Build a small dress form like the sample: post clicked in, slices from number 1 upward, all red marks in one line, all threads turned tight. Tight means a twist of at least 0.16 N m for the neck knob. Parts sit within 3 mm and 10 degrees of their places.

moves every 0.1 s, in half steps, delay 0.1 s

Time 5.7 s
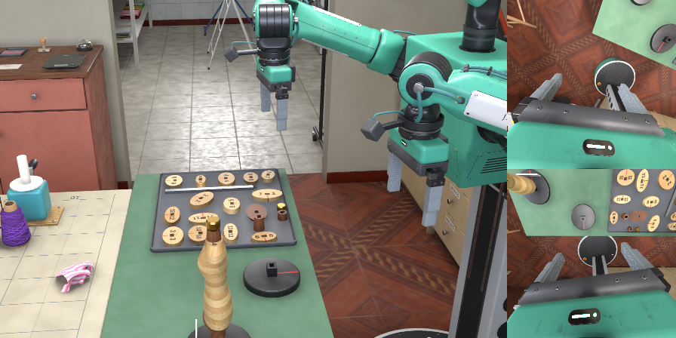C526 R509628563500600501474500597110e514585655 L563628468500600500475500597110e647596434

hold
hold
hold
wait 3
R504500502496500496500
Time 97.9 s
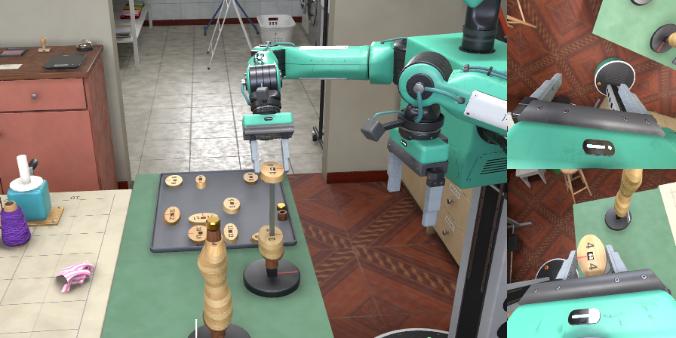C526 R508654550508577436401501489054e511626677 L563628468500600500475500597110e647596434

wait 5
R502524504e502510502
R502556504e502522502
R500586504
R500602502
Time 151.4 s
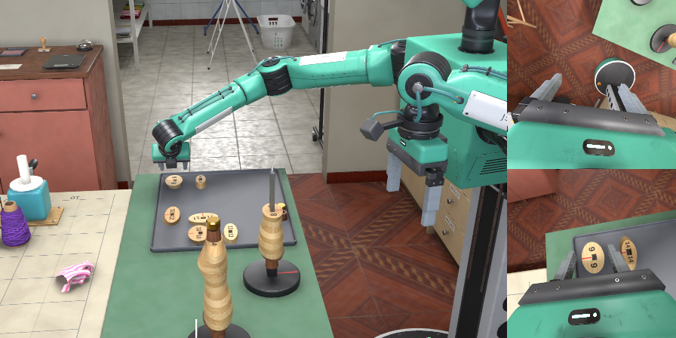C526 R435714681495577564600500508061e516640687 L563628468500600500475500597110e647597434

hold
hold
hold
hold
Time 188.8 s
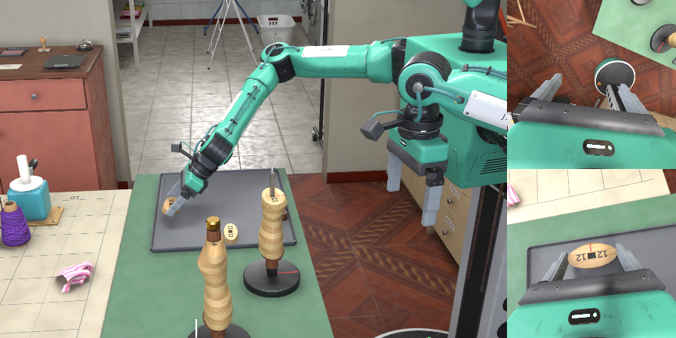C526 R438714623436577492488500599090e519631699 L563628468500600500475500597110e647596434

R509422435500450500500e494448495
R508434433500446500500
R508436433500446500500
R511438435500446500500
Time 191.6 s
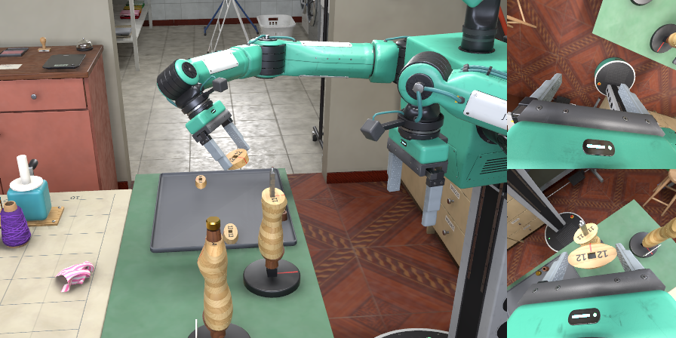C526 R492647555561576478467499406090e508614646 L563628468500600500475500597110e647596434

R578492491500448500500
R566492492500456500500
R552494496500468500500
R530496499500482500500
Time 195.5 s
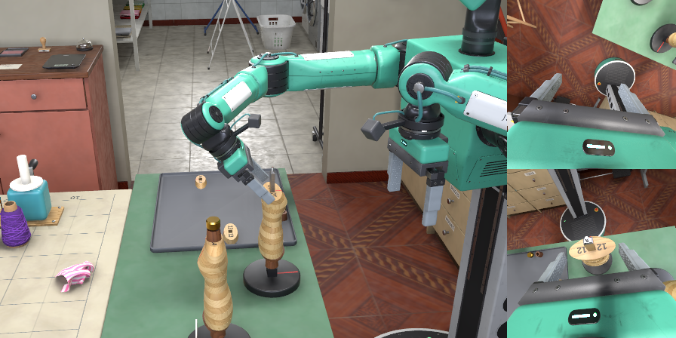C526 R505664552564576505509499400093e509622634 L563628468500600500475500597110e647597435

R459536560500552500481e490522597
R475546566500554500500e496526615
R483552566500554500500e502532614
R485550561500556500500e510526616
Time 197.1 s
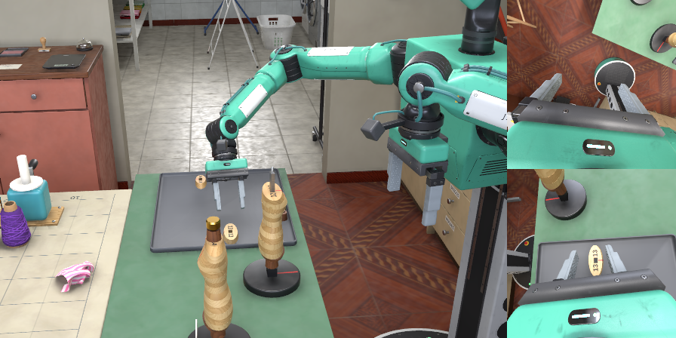C526 R483707600509577436401500486053e527637710 L563628468500600500475500597110e647597435

R499536492500504500500
hold
hold
hold
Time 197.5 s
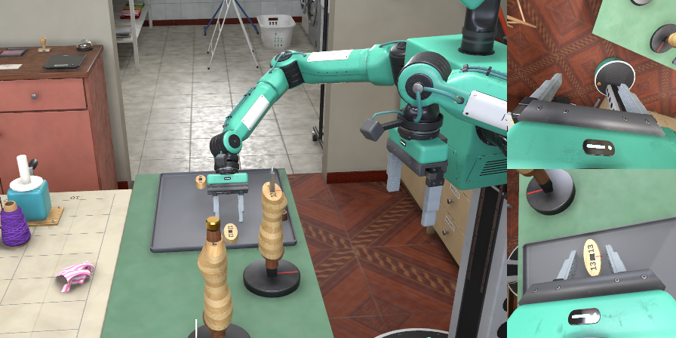C526 R482716600505576436400500492053e527641709 L563628468500600500475500597110e647597435

hold
R504518502
R506536499
R506544499
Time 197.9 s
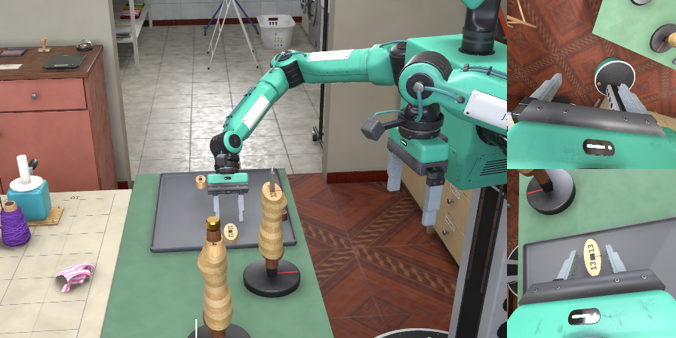C526 R482717600505577436400500492053e527642709 L563628468500600500475500597110e647597435

R502536500e495514486
R502522500
R502506500
hold
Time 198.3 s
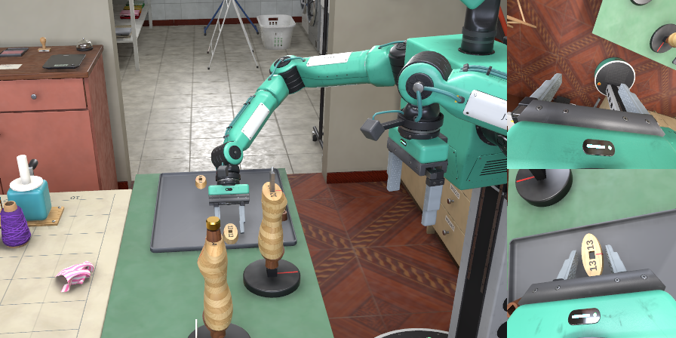C526 R483725599505576436400500492053e527645707 L563628468500600500475500597110e647597435

hold
R502498502500502500471
hold
hold
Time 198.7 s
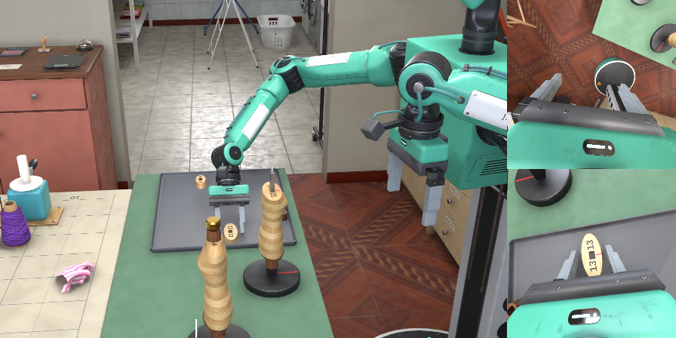C526 R483725599505577436400500493043e527645707 L563628468500600500475500597110e647597435

hold
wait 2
R500468502
R500434500500502500500
R500402500500514502500
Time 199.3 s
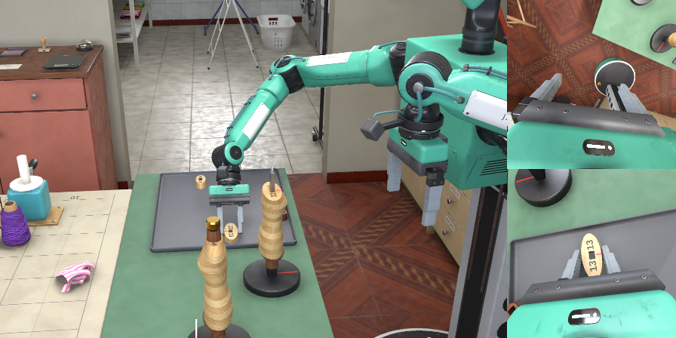C526 R483723600505577436400500493041e527644707 L563628468500600500475500597110e647597435

R500392500500528500500e504436524
R498394498500542500500e506430524
R496406498500550500500e505434518
R496416498500552500500
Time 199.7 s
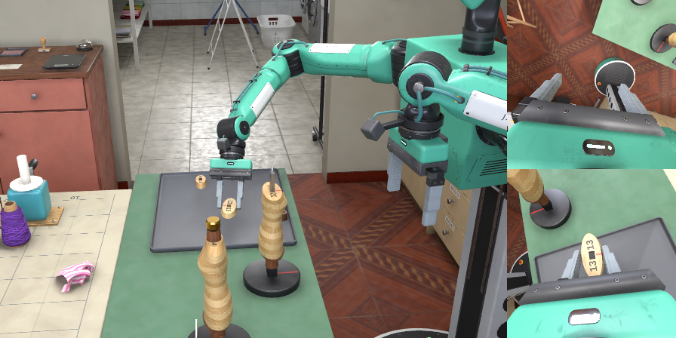C526 R482702599492577437401500512041e528632713 L563628468500600500475500597110e647597435

R496420500500552498500
R496422500498552498500
R496422500498554500500
R496422502498554500500
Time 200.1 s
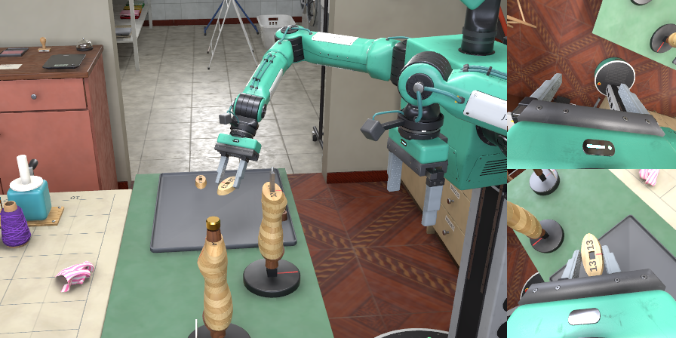C526 R481685599470577444412500547041e530622715 L563628468500600500475500597110e647597435

R496422502500554500500e487470483
R498424502500554500500
R500424500500554500500
R502428498500554500500
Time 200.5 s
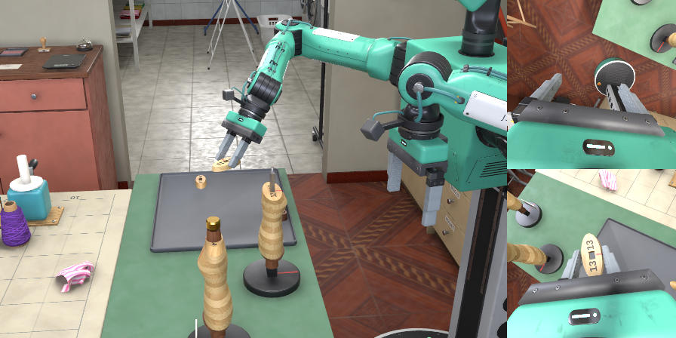C526 R480670599450577459436500577041e528617712 L563628468500600500475500597110e646598435

R504434496500552500500
R505436494500552500500
R509438491500554500500e466454433
R511444487500554500500e465454423
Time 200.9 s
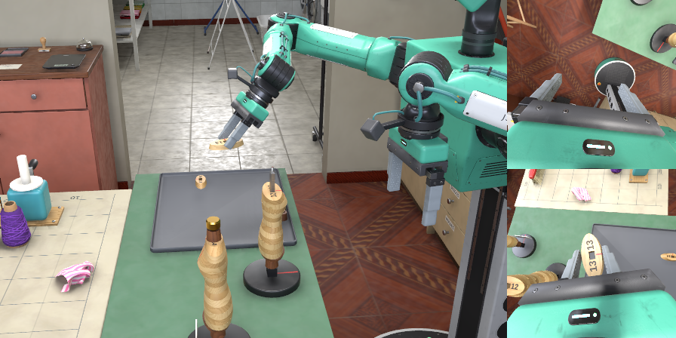C526 R480655598439576480469500595041e522610702 L563628468500600500475500597110e646597435

R515448483500554500500e467458416
R518456478500552498500e470466410
R520460474500552500500e476464406
R524468470500552500500e485448399
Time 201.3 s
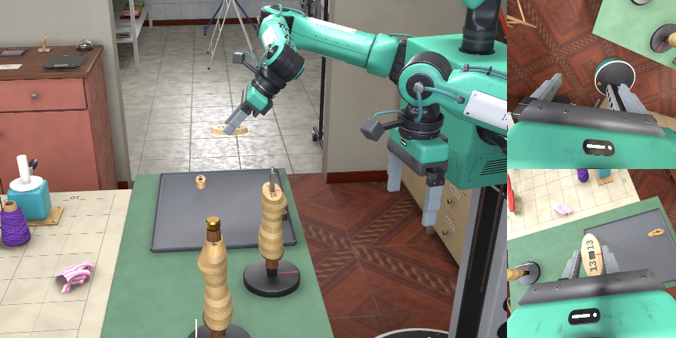C526 R482645595436577505508500600041e515601685 L563628468500600500475500597110e647597435

R527474464500554500500e495430394
R534480455500554500500e504424385
R538490447500552500500e512430381
R539498443500552500500e518442378
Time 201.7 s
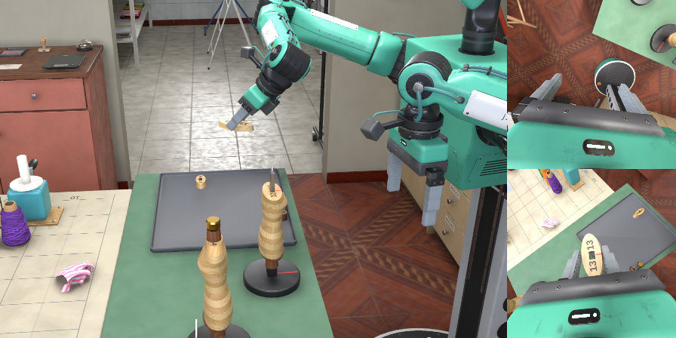C526 R487639587443577529545500589041e514588664 L563628468500600500475500597110e647597435

R539502443500552500500e524450380
R539504443498552500500e532456383
R541506442498552500500e539464386
R543508440498552500500e541476386
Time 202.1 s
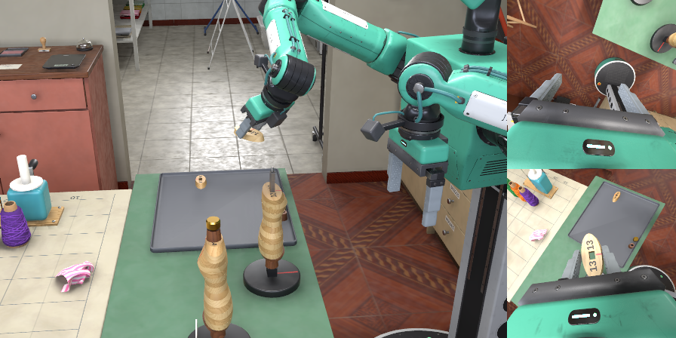C526 R495640574457576549575499566041e519576639 L563628468500600500475500597110e647596435

R543512440500552498500e543484390
R541514440500550498500e545492394
R539516443498548500500e542504402
R534514453498542500500e530516425
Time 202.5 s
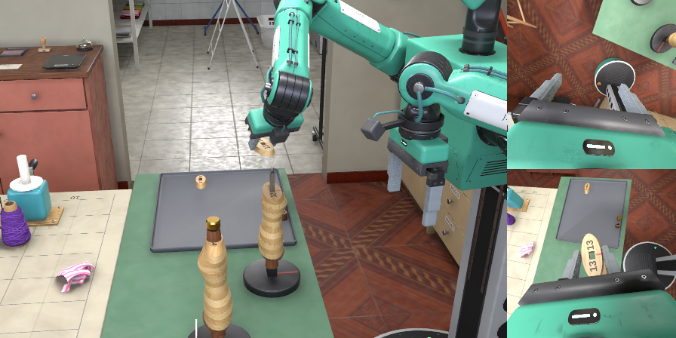C526 R504643561479576561594499534041e528572616 L563628468500600500475500597110e646596435

R525512466500532500500
R515506483500518500500
R506502498
hold
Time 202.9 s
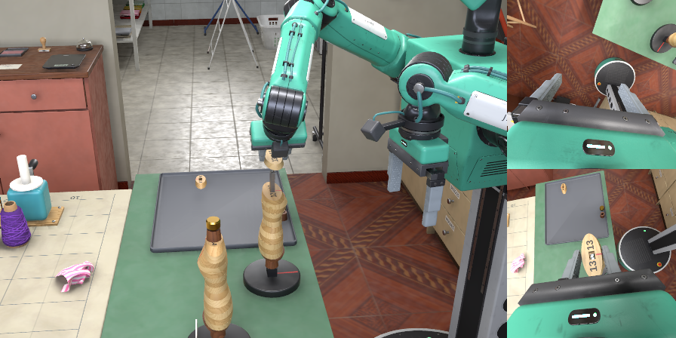C526 R509645553494576564599499511041e533575605 L563628468500600500475500597110e646596435

hold
hold
hold
R498508504
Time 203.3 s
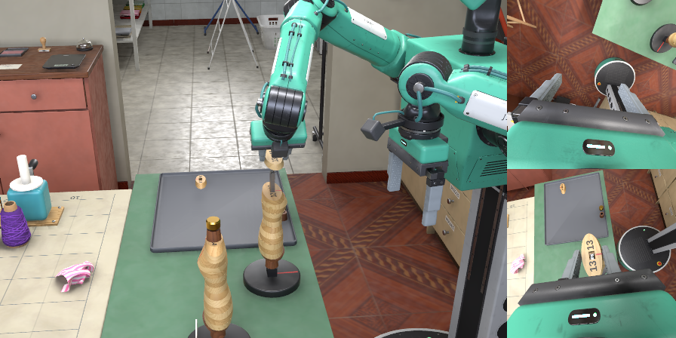C526 R509645553494576564599499510041e532575605 L563628468500600500475500597110e646597435

R497518506
R497516506
R500508504
R502508504
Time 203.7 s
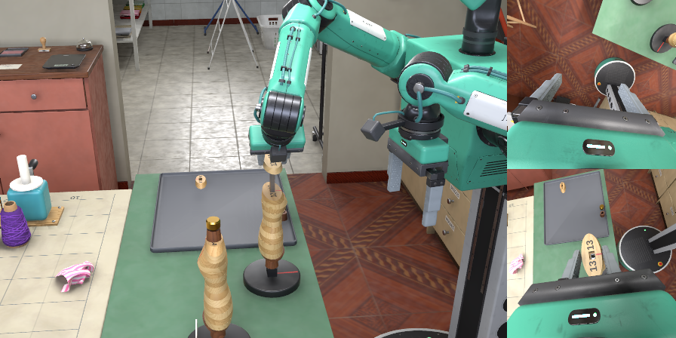C526 R508648553494576564599499511041e532577605 L563628468500600500475500597110e646597435

R502510504
R502514504
R502514502
R502516502
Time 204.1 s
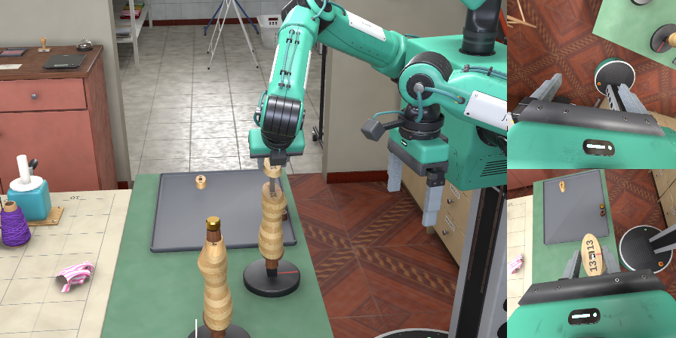C526 R508650553494576564599499511041e531578605 L563628468500600500475500597110e646597435

R502512502
R502508504
hold
hold
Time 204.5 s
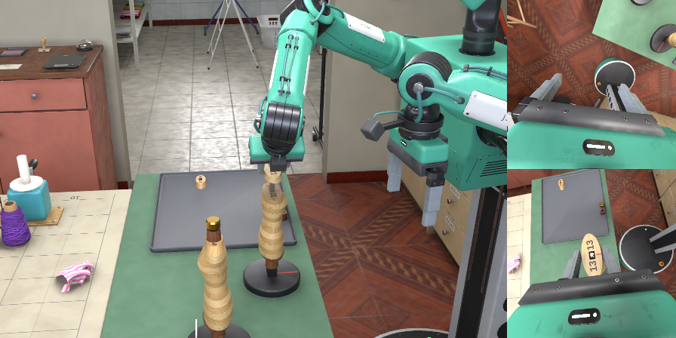C526 R508653553494576564599499511041e530579604 L563628468500600500475500597110e646597435

hold
R500518504
R500536504
R502544502e495526484
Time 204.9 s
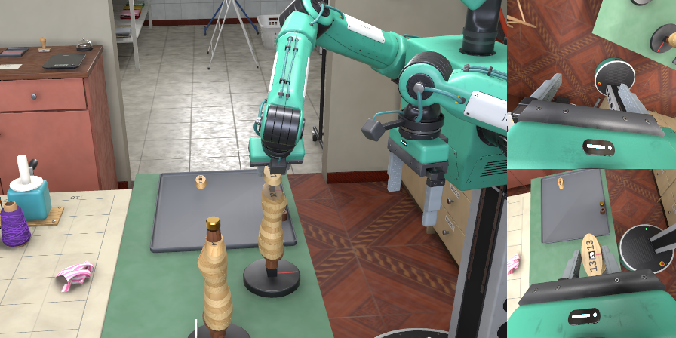C526 R508656553494576564599499511041e530580604 L563628468500600500475500597110e646597435

R502536502e499518486
R502520502
R502506504
hold
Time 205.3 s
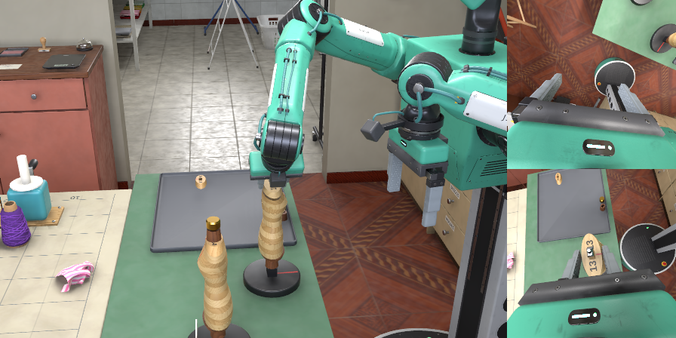C526 R508662553494576564599499511041e529584603 L563628468500600500475500597110e646596435

hold
hold
R502502502
R502506502
R502508504
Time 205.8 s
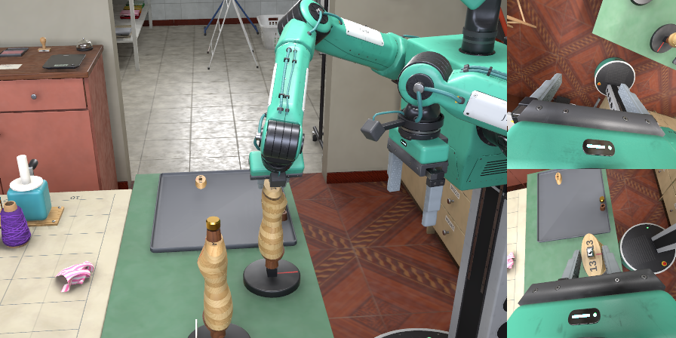C526 R508663553494576564599499511041e529584603 L563628468500600500475500597110e646596435

R500508504
R500508504
R502498504
hold
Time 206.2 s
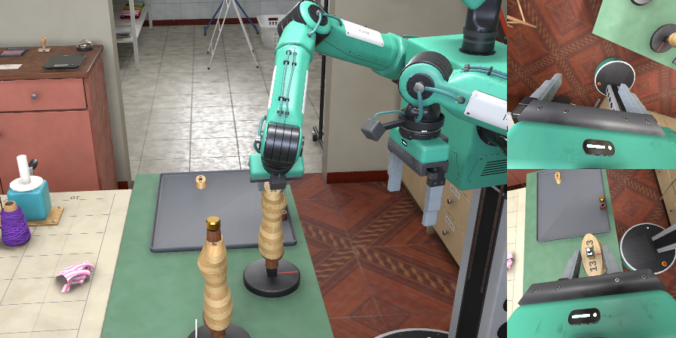C526 R508664553494576564599499511040e529585602 L563628468500600500475500597110e646596435

hold
hold
hold
hold
R500498502500500500511
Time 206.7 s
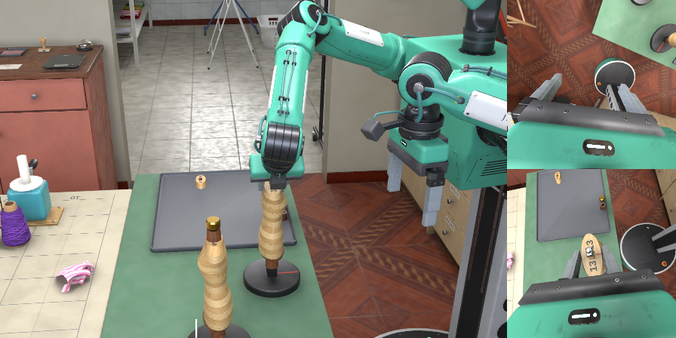C526 R508664553494576564599499511041e529584603 L563628468500600500475500597110e646596435

hold
hold
hold
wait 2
R504484476
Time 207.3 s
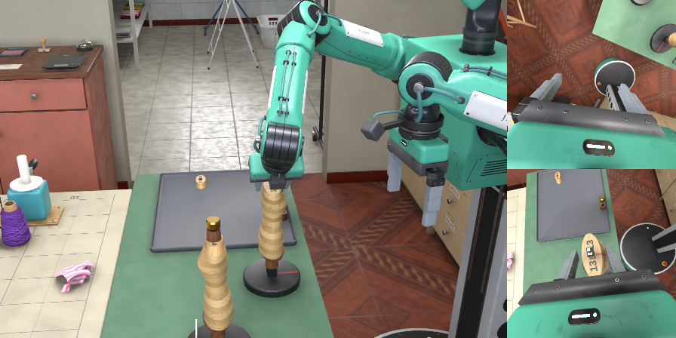C526 R508664553494576564599499511052e529585603 L563628468500600500475500597110e646596435

R504468457500500500495
R495448482
R477436532500502502500
R463440579e485450565
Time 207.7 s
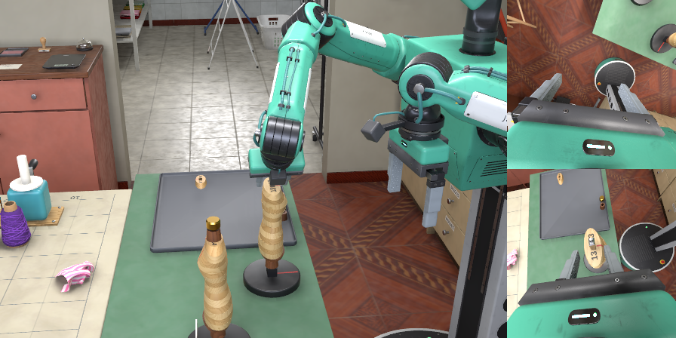C526 R507656549494576565599499511047e531585599 L563628468500600500475500597110e646596435

R461456604e479452582
R459478614498502500500e475462590
R459498614e474478591
R459516612e473492587
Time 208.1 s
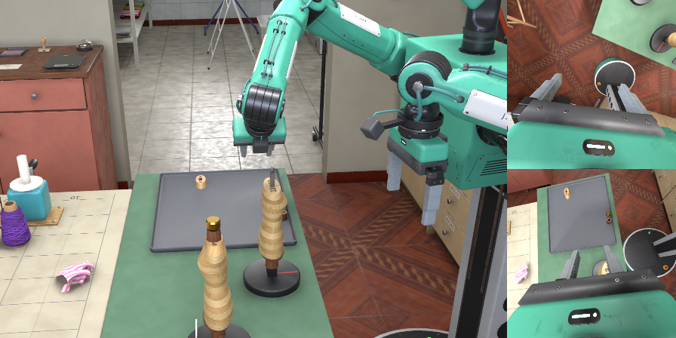C526 R498649570494577564600500509047e527574616 L563628469500600500475500597110e646596435

R459528612502502500500e475500582
R459538612e476506576
R459544610500502500500e478512576
R461548608e480518574
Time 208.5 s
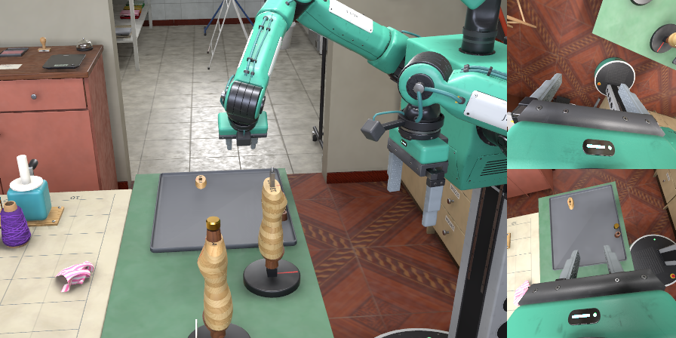C526 R490656592495576564600500508047e522573634 L563628468500600500475500597110e647596435

R461550606e482522570
R463552604500502502500e483524566
R463554604e480540576
R463556604e477556584
